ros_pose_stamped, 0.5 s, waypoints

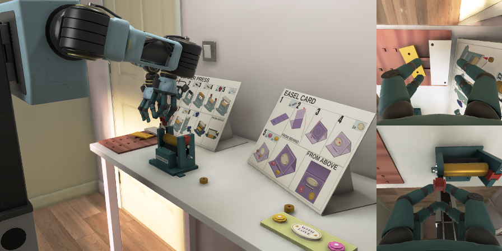R 424 66 164, -30 0 -95, -1 -100 0, 15, tips 19 -15 130, 19 16 131, -19 5 126, -19 -5 126. L 569 346 83, -1 0 -100, 100 0 -1, 64, tips 19 40 131, 19 -40 131, -19 -40 131, -19 40 131. Base. Camera -228 -994 479, 57 78 -27, 80 -60 -3
right_pose: {position: {x: 0.4243, y: 0.0657, z: 0.1635}, orientation: {x: 0.988, y: -0.006, z: -0.154, w: 0.000}}
right_gripper: {position: 0.0148}
right_thumb: {thumb_x: 0.0186, thumb_y: -0.0147, thumb_z: 0.1297}
right_index: {index_x: 0.0186, index_y: 0.0163, index_z: 0.1308}
right_middle: {middle_x: -0.0186, middle_y: 0.0046, middle_z: 0.1263}
right_ring: {ring_x: -0.0186, ring_y: -0.0050, ring_z: 0.1262}
left_pose: {position: {x: 0.5688, y: 0.3456, z: 0.0826}, orientation: {x: -0.707, y: -0.707, z: 0.002, w: 0.002}}
left_gripper: {position: 0.0640}
left_thumb: {thumb_x: 0.0187, thumb_y: 0.0403, thumb_z: 0.1308}
left_index: {index_x: 0.0186, index_y: -0.0399, index_z: 0.1308}
left_middle: {middle_x: -0.0186, middle_y: -0.0400, middle_z: 0.1308}
left_ring: {ring_x: -0.0186, ring_y: 0.0404, ring_z: 0.1306}
base: {forward: 0.0000, left: 0.0000, turn_left: 0.000}

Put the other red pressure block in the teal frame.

right_pose: {position: {x: 0.4246, y: 0.0603, z: 0.1581}, orientation: {x: 0.987, y: 0.001, z: -0.160, w: -0.018}}
right_gripper: {position: 0.0003}
right_thumb: {thumb_x: 0.0186, thumb_y: 0.0113, thumb_z: 0.1157}
right_index: {index_x: 0.0186, index_y: -0.0256, index_z: 0.0980}
right_middle: {middle_x: -0.0186, middle_y: -0.0233, middle_z: 0.1044}
right_ring: {ring_x: -0.0186, ring_y: 0.0229, ring_z: 0.1043}
left_pose: {position: {x: 0.5688, y: 0.3459, z: 0.0825}, orientation: {x: -0.707, y: -0.707, z: 0.002, w: 0.002}}
left_gripper: {position: 0.0642}
left_thumb: {thumb_x: 0.0187, thumb_y: 0.0404, thumb_z: 0.1309}
left_index: {index_x: 0.0186, index_y: -0.0402, index_z: 0.1308}
left_middle: {middle_x: -0.0186, middle_y: -0.0403, middle_z: 0.1308}
left_ring: {ring_x: -0.0186, ring_y: 0.0407, ring_z: 0.1306}
